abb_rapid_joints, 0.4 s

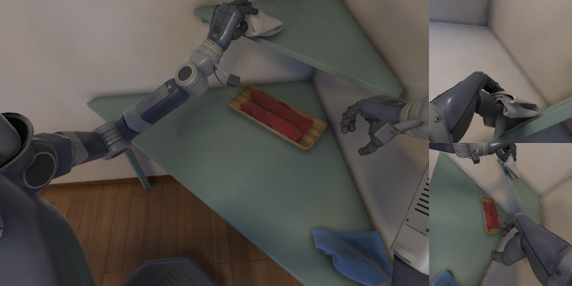R joints 39 80 -42 71 82 -96 -29, 575 -221 323, 3 4 -100, 58 81 5, 42, tips 15 18 124, 24 75 126, 7 76 125, -10 40 66, -22 39 59. L joints 25 48 -47 87 -61 -27 84, 705 154 417, 99 0 -15, -15 0 -99, 6, tips 12 -30 125, 23 -52 126, 3 -51 126, -10 -43 56, -22 -41 51. Torso joints 553. Base. Camera 144 -233 776, 42 42 -81, 66 -75 -5
T_ROB_R: MoveAbsJ [39.3,80.1,-41.8,70.8,82.2,-95.7,-29.4], vmax, fine, tool0;
T_ROB_R: g_MoveTo 42.0;
T_ROB_R: Set_thumb [15.0,18.5,124.4];
T_ROB_R: Set_index [23.9,75.1,125.7];
T_ROB_R: Set_middle [6.6,75.9,125.0];
T_ROB_R: Set_ring [-10.2,40.3,66.0];
T_ROB_R: Set_little [-21.7,39.3,59.3];
T_ROB_L: MoveAbsJ [25.1,47.7,-47.2,87.4,-60.9,-27.2,83.9], vmax, fine, tool0;
T_ROB_L: g_MoveTo 6.4;
T_ROB_L: Set_thumb [11.9,-29.9,125.2];
T_ROB_L: Set_index [23.1,-51.5,125.8];
T_ROB_L: Set_middle [2.8,-51.1,126.5];
T_ROB_L: Set_ring [-9.8,-42.8,55.6];
T_ROB_L: Set_little [-21.8,-41.4,50.9];
Set_torso [553.0];
Set_base [0.0,0.0,0.0];

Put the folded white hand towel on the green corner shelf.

T_ROB_R: g_MoveTo 42.5;
T_ROB_R: Set_thumb [15.1,17.8,124.6];
T_ROB_R: Set_index [24.0,75.1,125.7];
T_ROB_R: Set_middle [6.5,76.2,125.5];
T_ROB_R: Set_ring [-10.2,40.7,65.8];
T_ROB_R: Set_little [-21.4,39.3,59.4];
T_ROB_L: MoveAbsJ [25.6,42.1,-46.9,88.1,-71.2,-25.3,90.9], vmax, fine, tool0;
T_ROB_L: g_MoveTo 0.5;
T_ROB_L: Set_thumb [17.2,-56.5,116.0];
T_ROB_L: Set_index [20.5,-40.1,121.0];
T_ROB_L: Set_middle [5.3,-38.6,119.1];
T_ROB_L: Set_ring [-9.9,-43.0,55.3];
T_ROB_L: Set_little [-21.4,-41.4,50.9];
Set_base [-0.1,0.3,0.0];
